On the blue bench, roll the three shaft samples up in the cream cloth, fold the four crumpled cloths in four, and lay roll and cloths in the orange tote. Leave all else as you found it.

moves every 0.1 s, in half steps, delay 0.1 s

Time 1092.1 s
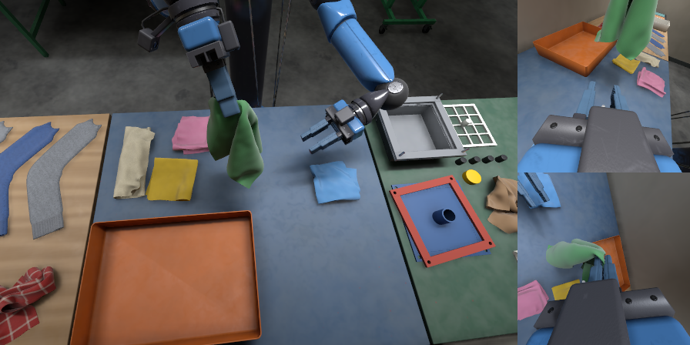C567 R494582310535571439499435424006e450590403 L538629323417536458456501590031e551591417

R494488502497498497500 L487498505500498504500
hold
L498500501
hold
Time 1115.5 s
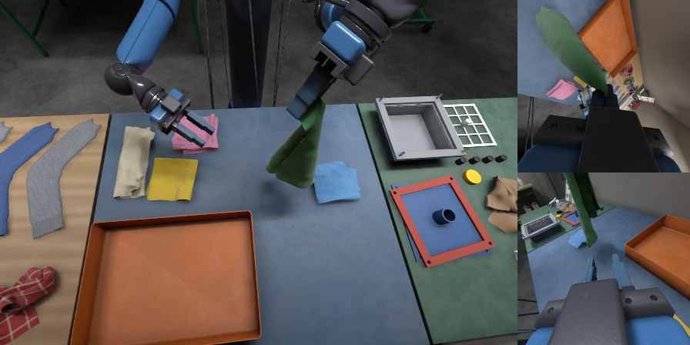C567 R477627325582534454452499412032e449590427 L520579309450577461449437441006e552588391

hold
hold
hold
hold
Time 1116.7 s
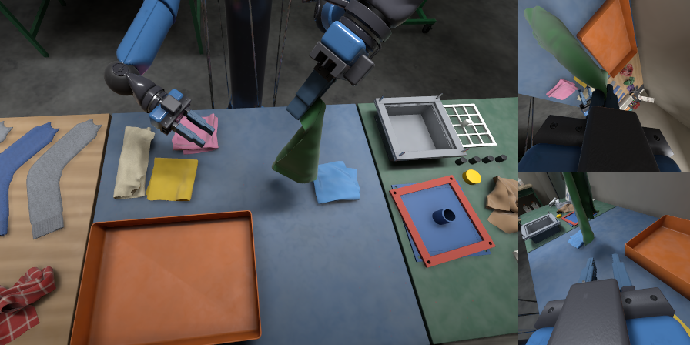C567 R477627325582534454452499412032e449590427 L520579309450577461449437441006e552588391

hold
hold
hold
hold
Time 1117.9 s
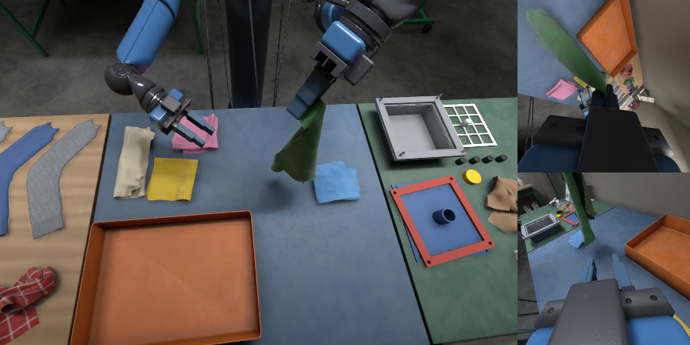C567 R477627325582534454452499412032e449590427 L520579309450577461449437441006e552588391

hold
hold
hold
hold
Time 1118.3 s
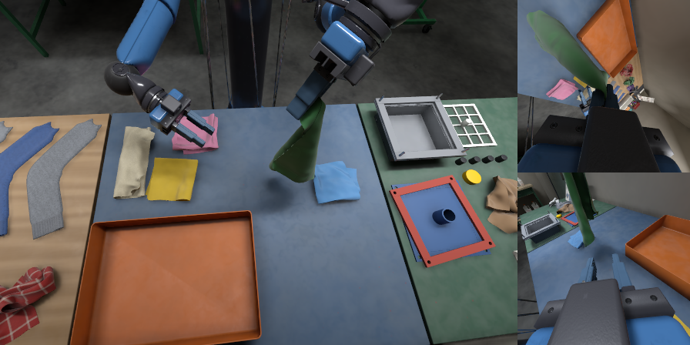C567 R477627325582534454452499412032e449590427 L520579309450577461449437441006e552588391

hold
hold
hold
hold
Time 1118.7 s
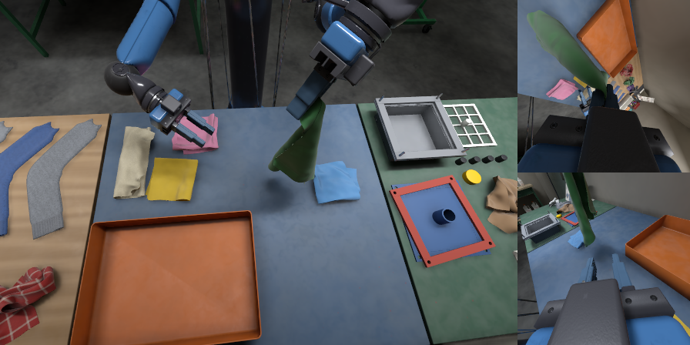C567 R477627325582534454452499412032e449590427 L520579309450577461449437441006e552588391

hold
hold
hold
hold
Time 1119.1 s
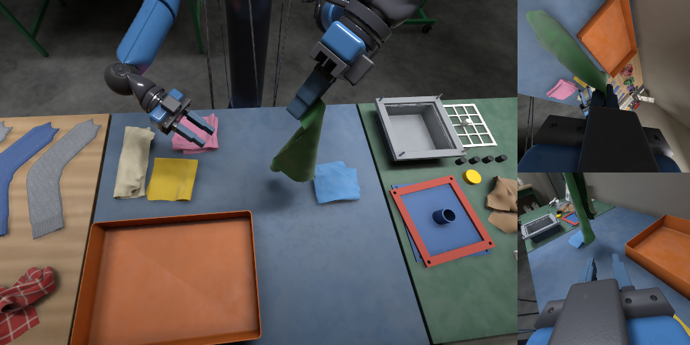C567 R477627325582534454452499412032e449590427 L520579309450577461449437441006e552588391

hold
hold
hold
hold
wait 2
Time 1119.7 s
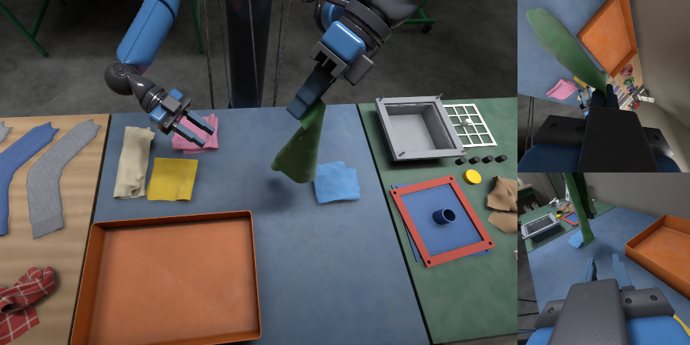C567 R477627325582534454452499412032e449590427 L520579309450577461449437441006e552588391

hold
hold
hold
hold
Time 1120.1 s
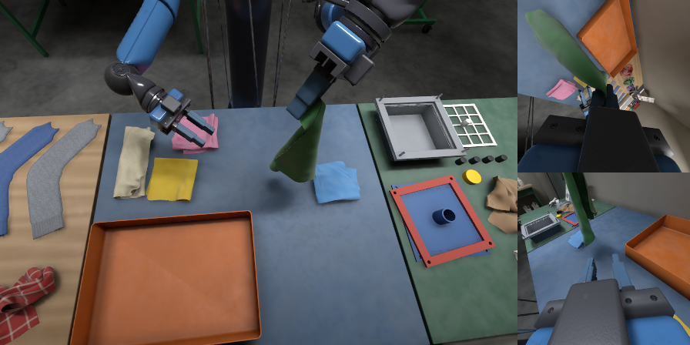C567 R477627325582534454452499412032e449590427 L520579309450577461449437441006e552588391

hold
hold
hold
hold
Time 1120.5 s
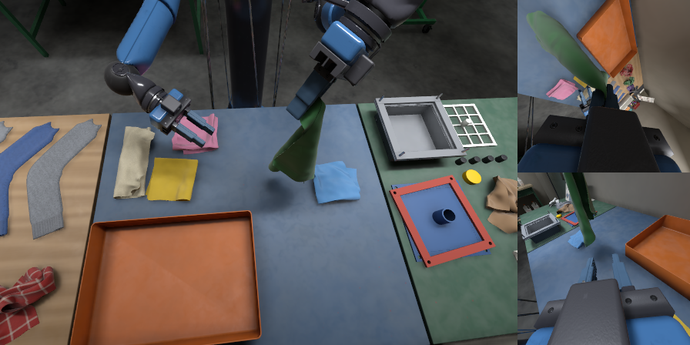C567 R477627325582534454452499412032e449590427 L520579309450577461449437441006e552588391

hold
hold
hold
hold
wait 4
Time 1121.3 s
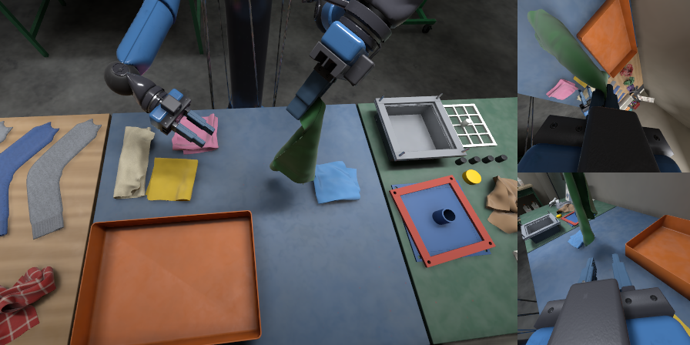C567 R477627325582534454452499412032e449590427 L520579309450577461449437441006e552588391

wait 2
R504498499
R507496497
R513494495500502500500
R517494495
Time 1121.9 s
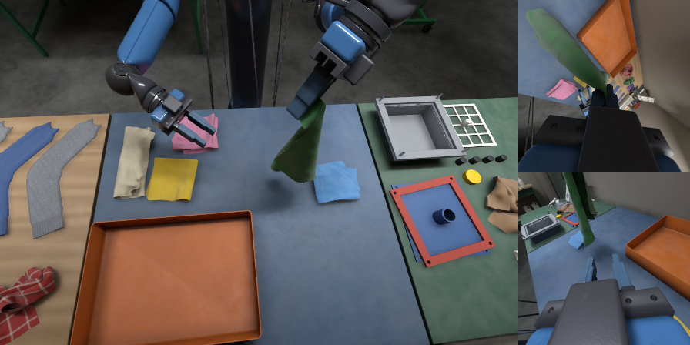C567 R478627324582534454452499412032e449590427 L520579309450577461449437441006e552588391

R523494493500504500500
R529490491
R535488490500504500500
R538488487500504500500
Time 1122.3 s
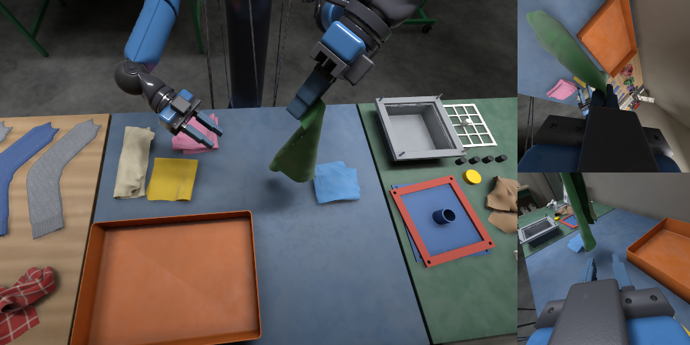C567 R484625322581534452450499414032e448590428 L520579309450577461449437441006e552588391

R540488486500506500500
R542486486499506498500
R542486487499504498500
R540486486500504500500
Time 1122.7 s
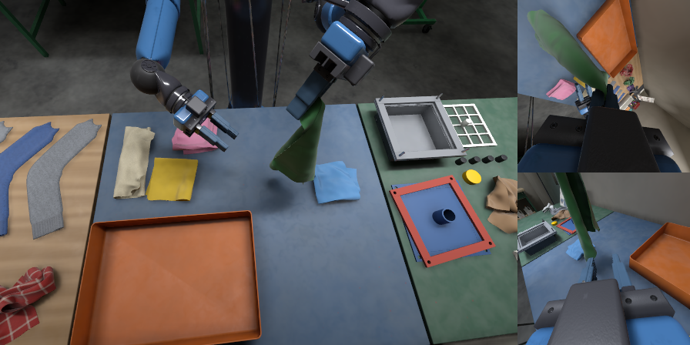C567 R493623319579534449446500416032e446590428 L520579309450577461449437441006e552588391

R540488486500506500500
R540490486500506500500
R540494482500504500500
R538500476500504500500
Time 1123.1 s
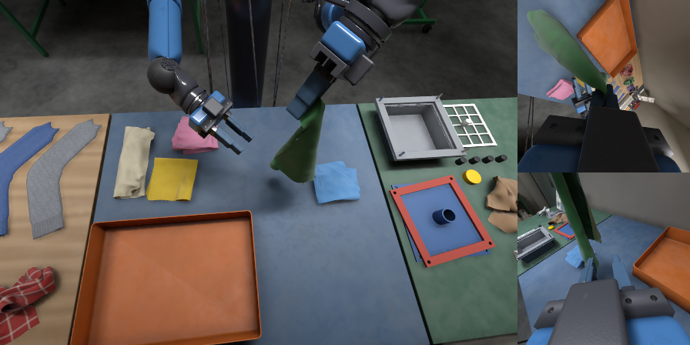C567 R502620316577534446443500418032e444590426 L520579309450577461449437441006e552588391

R532504477
R527506481500502500500
R522504485500504500500
R517504489
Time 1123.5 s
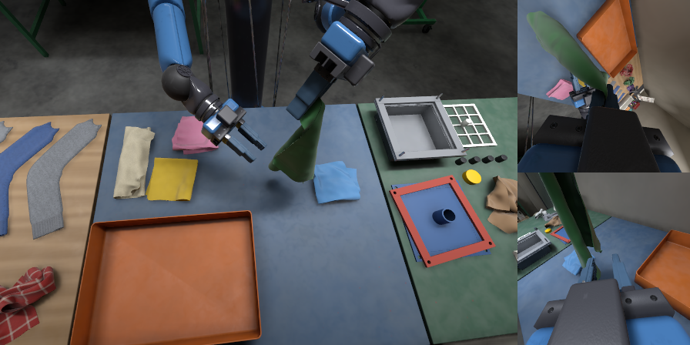C567 R508621311576534444441500419032e444591421 L520579309450577461449437441006e552588391

R512502491
R507500495
hold
R500500500
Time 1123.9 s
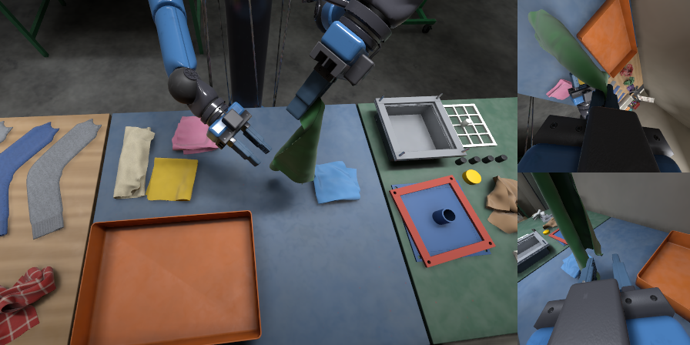C567 R511622309575534444440500420032e444591418 L520579309450577461449437441006e552588391

hold
hold
hold
hold
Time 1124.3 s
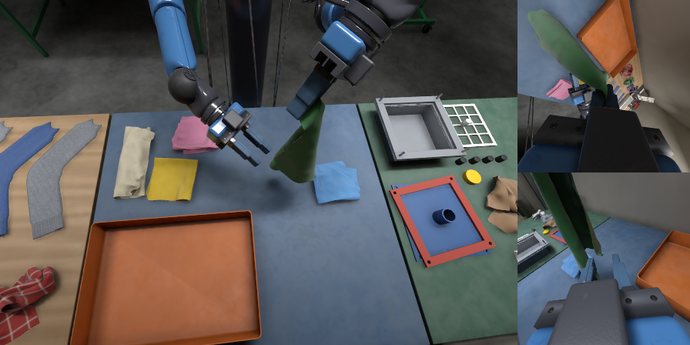C567 R511622309575534444440500420032e444591418 L520579309450577461449437441006e552588391

hold
hold
hold
hold
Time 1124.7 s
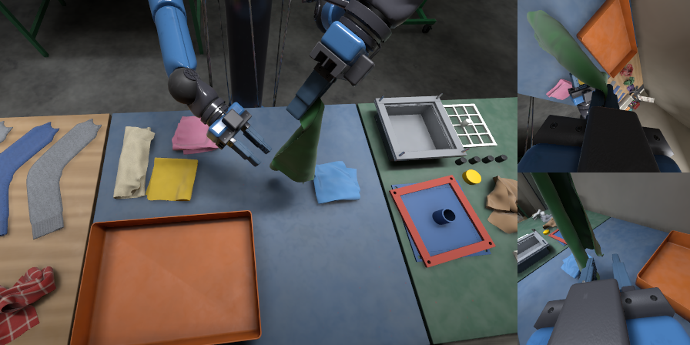C567 R511622309575534444440500420032e444591418 L520579309450577461449437441006e552588391

hold
hold
hold
hold
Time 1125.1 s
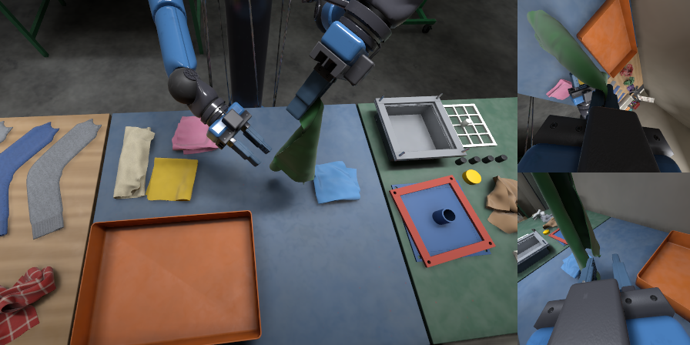C567 R511622309575534444440500420032e444591418 L520579309450577461449437441006e552588391

hold
hold
hold
hold
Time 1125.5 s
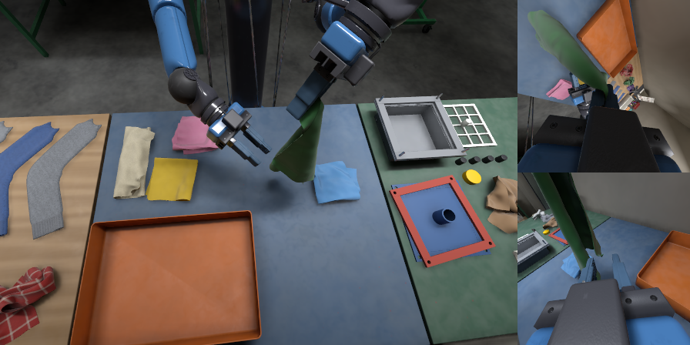C567 R511622309575534444440500420032e444591418 L520579309450577461449437441006e552588391

hold
hold
hold
hold
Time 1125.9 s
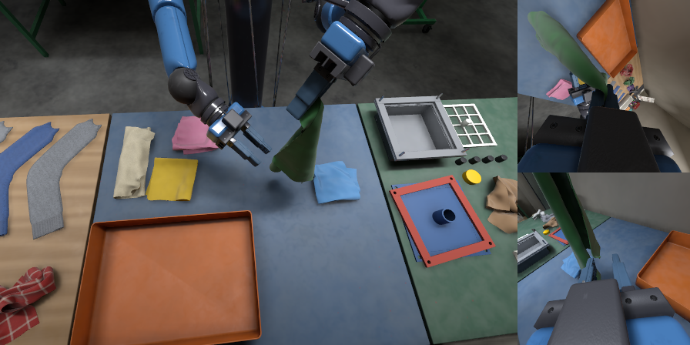C567 R511622309575534444440500420032e444591418 L520579309450577461449437441006e552588391

hold
hold
hold
hold
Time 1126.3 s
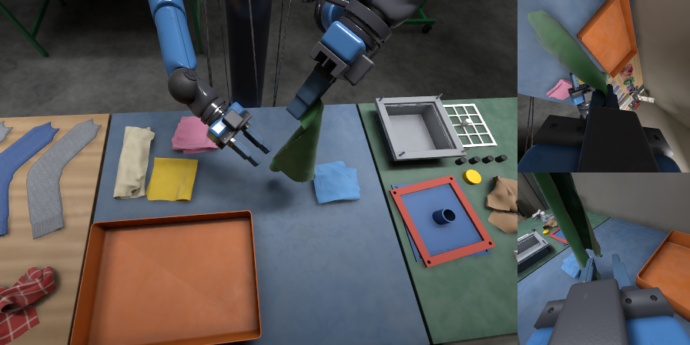C567 R511622309575534444440500420032e444591418 L520579309450577461449437441006e552588391

hold
hold
hold
hold
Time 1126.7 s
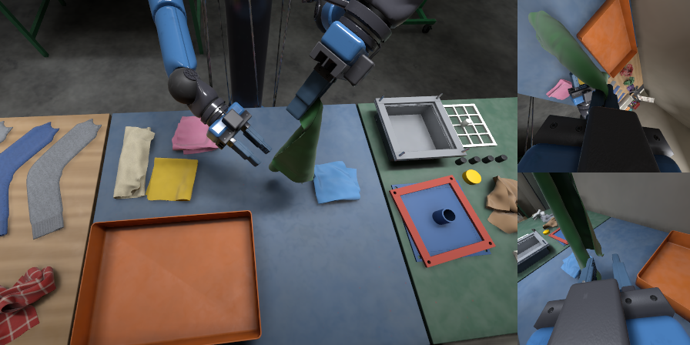C567 R511622309575534444440500420032e444591418 L520579309450577461449437441006e552588391

hold
hold
hold
hold
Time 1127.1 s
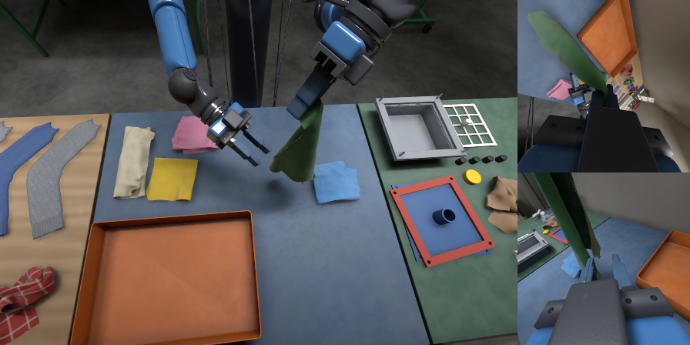C567 R511622309575534444440500420032e444591418 L520579309450577461449437441006e552588391

hold
hold
hold
hold
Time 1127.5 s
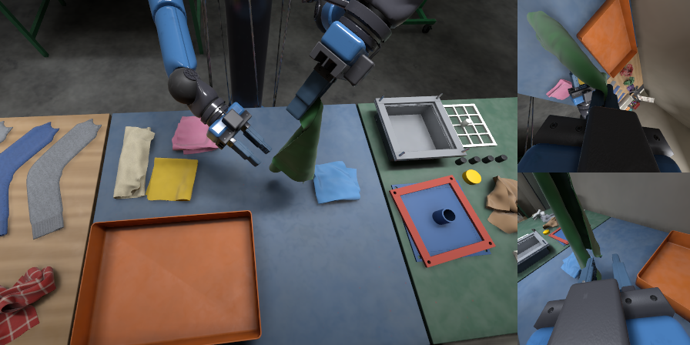C567 R511622309575534444440500420032e444591418 L520579309450577461449437441006e552588391

hold
hold
hold
hold
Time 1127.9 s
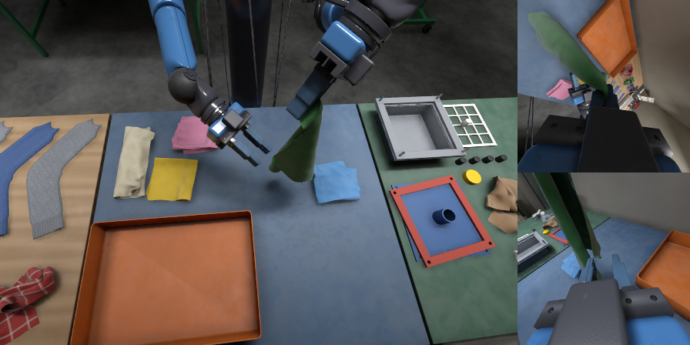C567 R511622309575534444440500420032e444591418 L520579309450577461449437441006e552588391

R504500500
R506500500
R511502500
R517504500
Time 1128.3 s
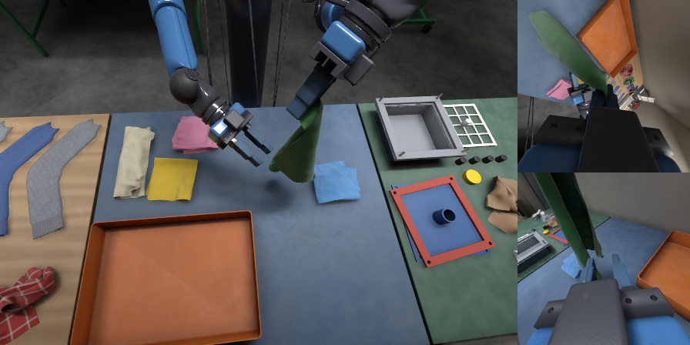C567 R512622309575534444440500420032e444591418 L520579309450577461449437441006e552588391

R522506496
R522506491
R523508487
R522510485
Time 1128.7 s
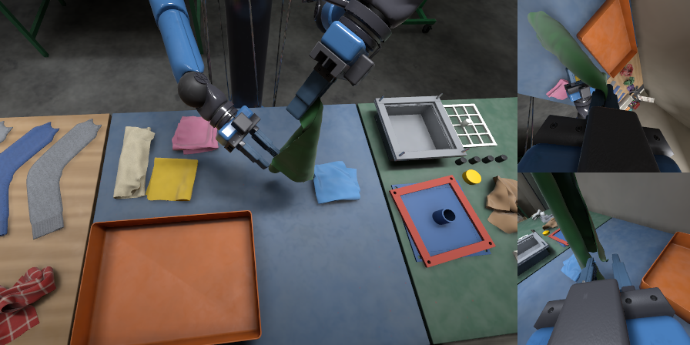C567 R517624307575534444440500420032e445591414 L520579309450577461449437441006e552588391

R518508486
R513506490
R510504494
R505502496
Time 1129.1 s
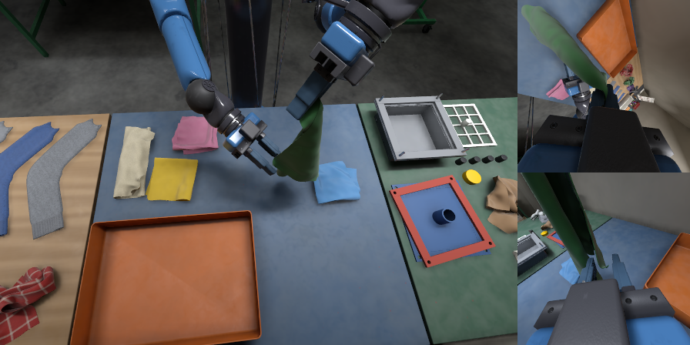C567 R520625305575534444440500420032e446591411 L520579309450577461449437441006e552588391

R502500499
hold
hold
hold
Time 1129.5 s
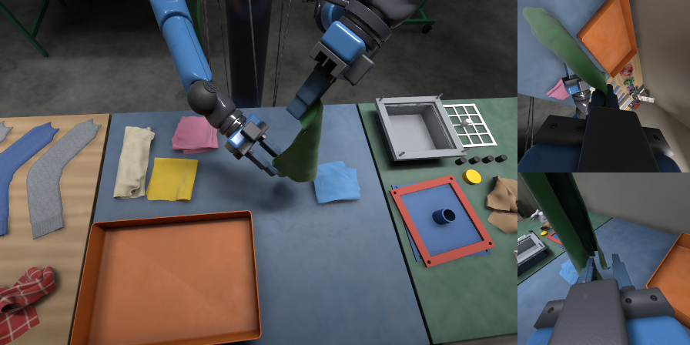C567 R521625305575534444440500420032e447591411 L520579309450577461449437441006e552588391

hold
hold
hold
hold
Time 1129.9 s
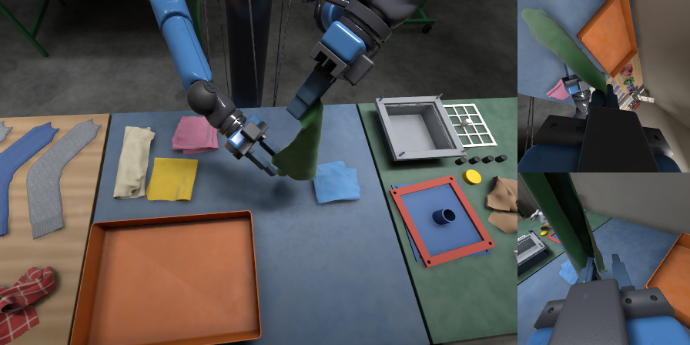C567 R521625305575534444440500420032e447591411 L520579309450577461449437441006e552588391

hold
hold
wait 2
R499500498500500500490
R499500496500500500478
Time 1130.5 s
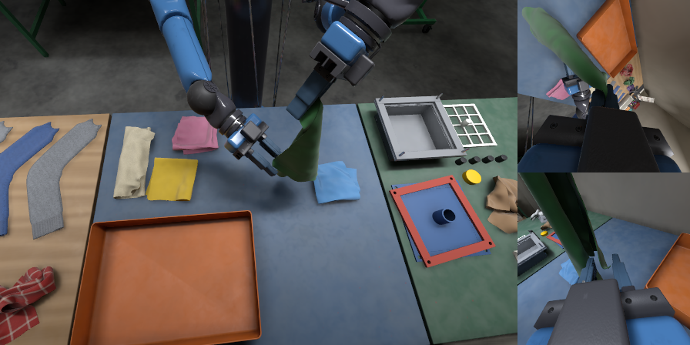C567 R521625305575534444440500420032e447591411 L520579309450577461449437441006e552588391

hold
hold
hold
hold
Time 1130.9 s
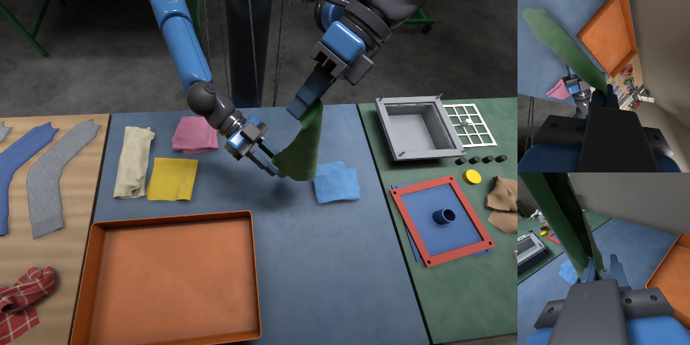C567 R520625304575534444440500420011e447591410 L520579309450577461449437441006e552588391

hold
R500498500500500500495
R500498500500500500495
hold
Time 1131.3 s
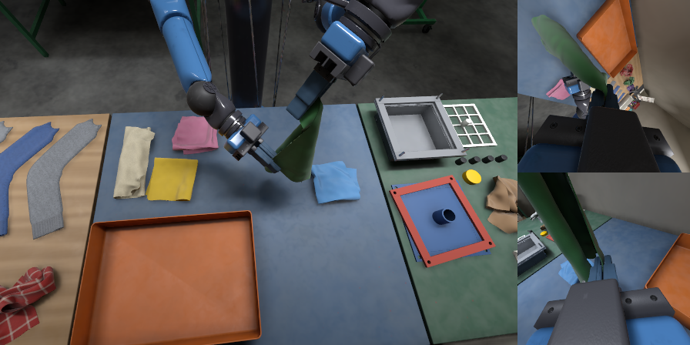C567 R520625304575534444440500420006e447591410 L520579309450577461449437441006e552588391

hold
hold
hold
hold
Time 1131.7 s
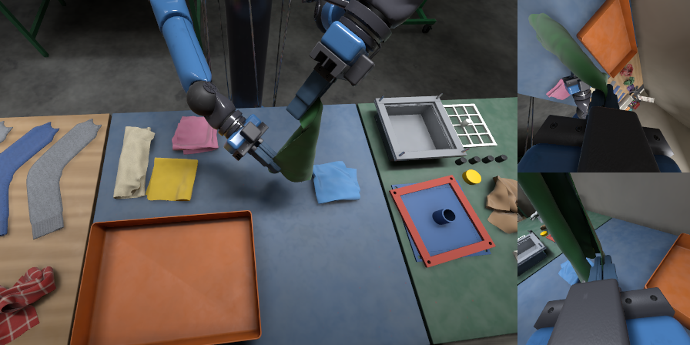C567 R520625304575534444440500420005e447591410 L520579309450577461449437441006e552588391

hold
hold
hold
hold
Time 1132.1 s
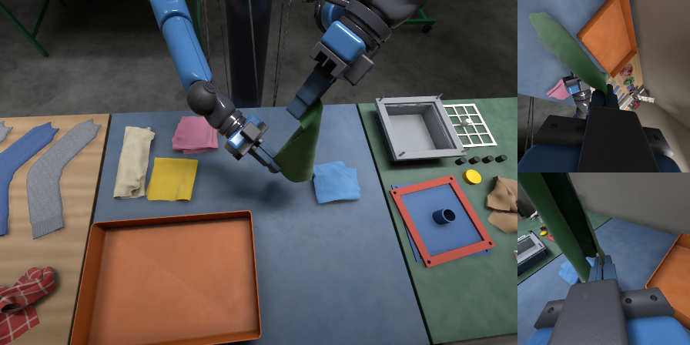C567 R520625304575534444440500420006e447591410 L520579309450577461449437441006e552588391

hold
hold
hold
hold
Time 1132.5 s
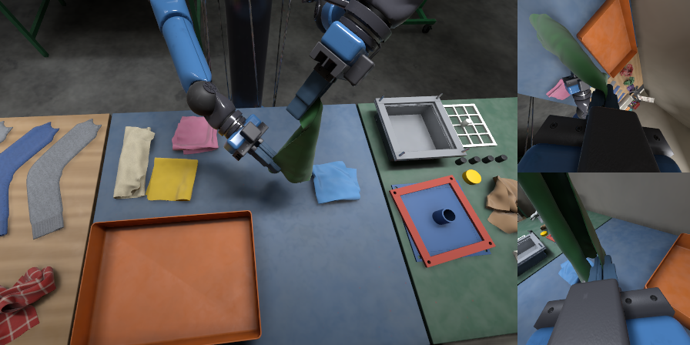C567 R520625304575534444440500420006e447591410 L520579309450577461449437441006e552588391

hold
hold
hold
hold
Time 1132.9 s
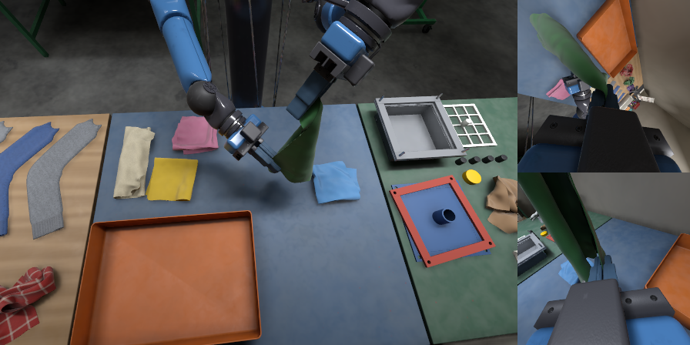C567 R520625304575534444440500420006e447591410 L520579309450577461449437441006e552588391

hold
hold
hold
hold
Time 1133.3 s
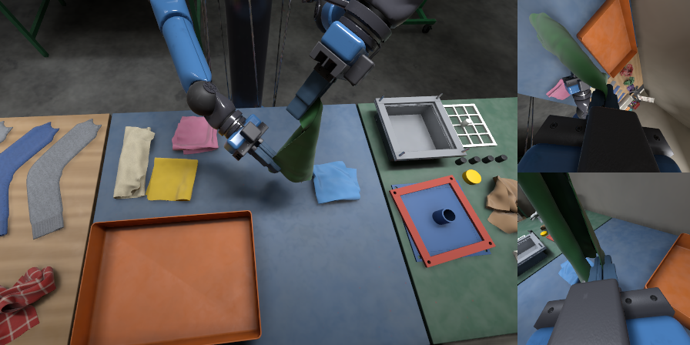C567 R520625304575534444440500420006e447591410 L520579309450577461449437441006e552588391

hold
hold
hold
hold
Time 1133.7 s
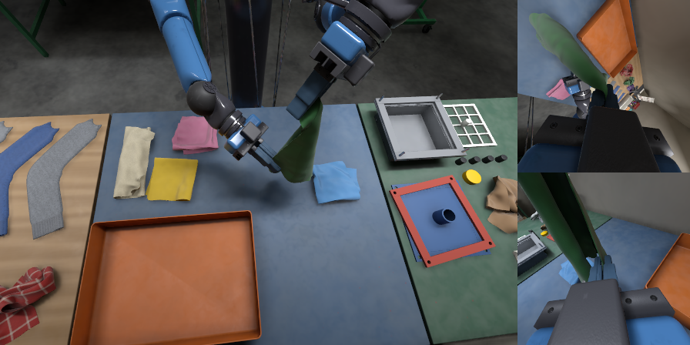C567 R520625304575534444440500420006e447591410 L520579309450577461449437441006e552588391

hold
hold
hold
hold
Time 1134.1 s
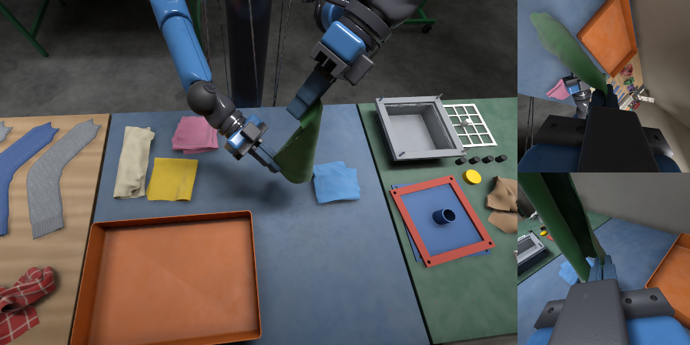C567 R520625304575534444440500420006e447591410 L520579309450577461449437441006e552588391

hold
hold
hold
hold
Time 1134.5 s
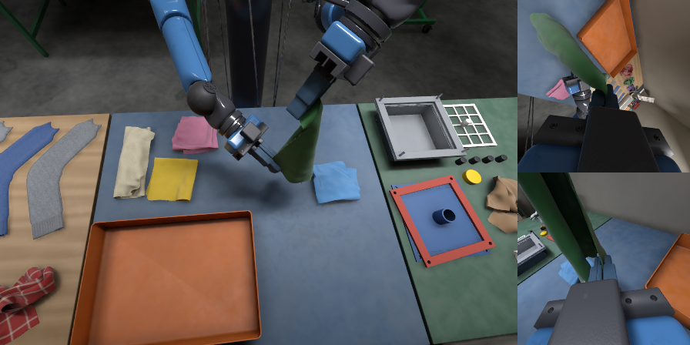C567 R520625304575534444440500420006e447591410 L520579309450577461449437441006e552588391

hold
hold
hold
hold
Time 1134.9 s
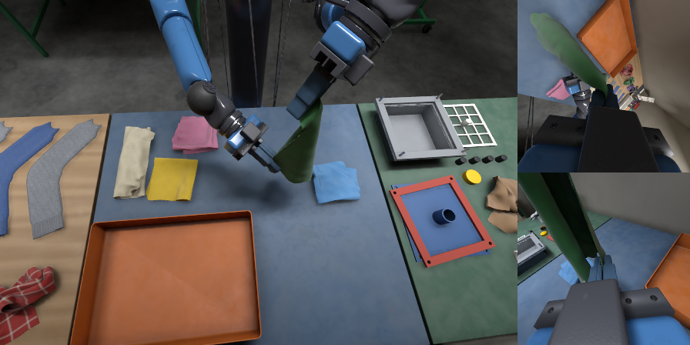C567 R520625304575534444440500420006e447591410 L520579309450577461449437441006e552588391

hold
hold
hold
hold
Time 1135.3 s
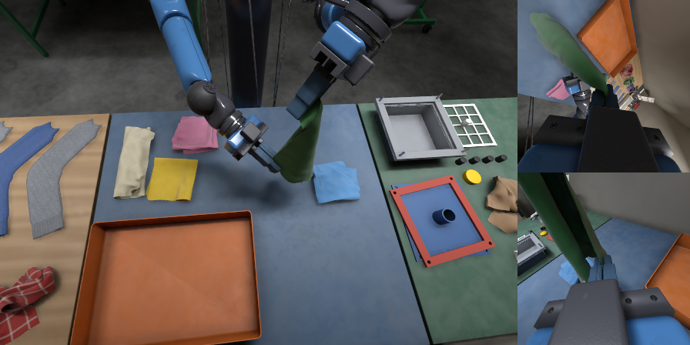C567 R520625304575534444440500420006e447591410 L520579309450577461449437441006e552588391

hold
hold
hold
hold
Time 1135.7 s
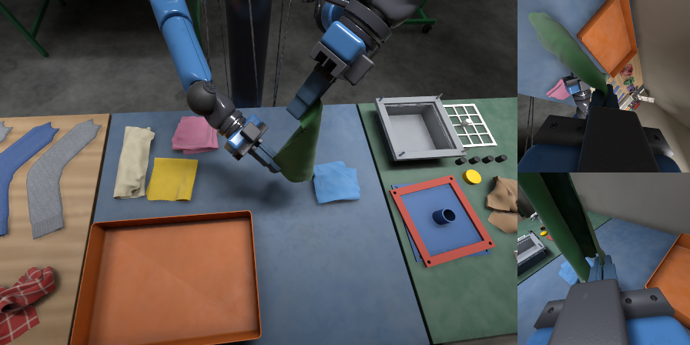C567 R520625304575534444440500420006e447591410 L520579309450577461449437441006e552588391

hold
hold
hold
hold
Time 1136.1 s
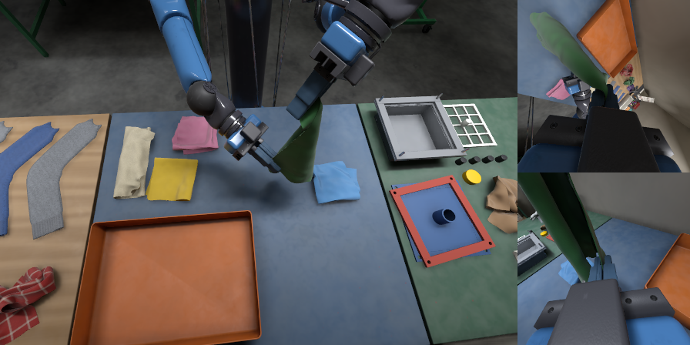C567 R520625304575534444440500420006e447591410 L520579309450577461449437441006e552588391

hold
hold
hold
hold
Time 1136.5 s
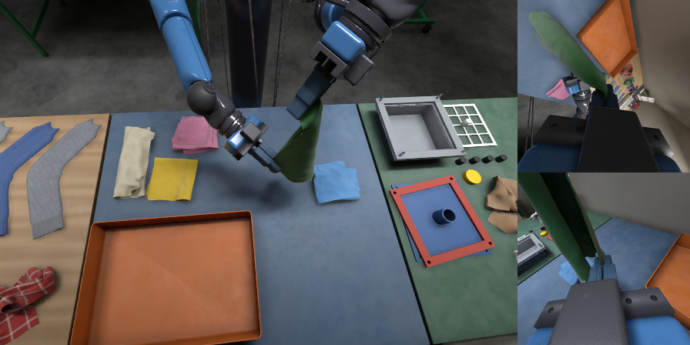C567 R520625304575534444440500420006e447591410 L520579309450577461449437441006e552588391

hold
hold
hold
hold
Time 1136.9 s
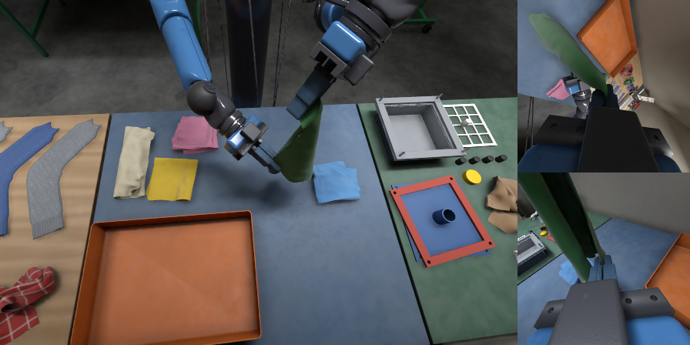C567 R520625304575534444440500420006e447591410 L520579309450577461449437441006e552588391

hold
hold
hold
hold
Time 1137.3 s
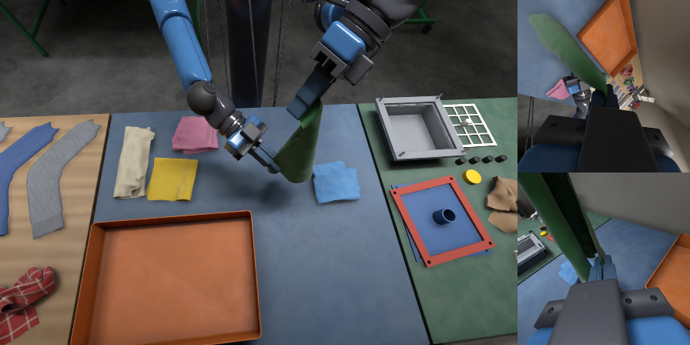C567 R520625304575534443440500420006e447591410 L520579309450577461449437441006e552588391

hold
hold
hold
hold
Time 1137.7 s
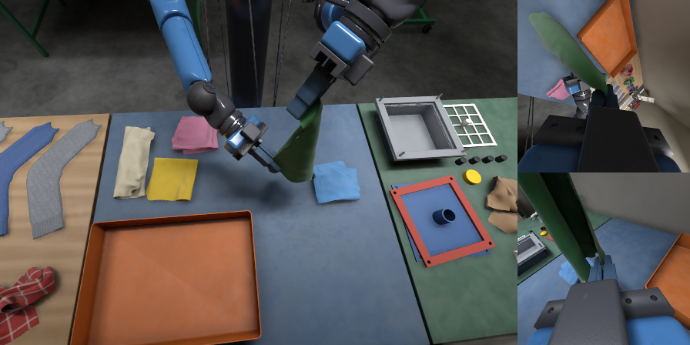C567 R520625304575534444440500420006e447591410 L520579309450577461449437441006e552588391

hold
hold
hold
hold
